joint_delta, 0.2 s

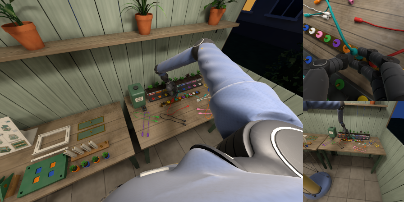R joints 90 35 -135 67 -81 4 13, 755 -603 935, -33 -46 -82, -40 86 -32, 0, tips 0 -10 175, 15 17 178, -15 -1 173. Torso joints 923. Base. Camera 133 -38 1736, 61 -26 -75, -40 -92 0

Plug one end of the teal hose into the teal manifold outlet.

R494499502498505496501500t500524486i500475489m500490495 B500500500
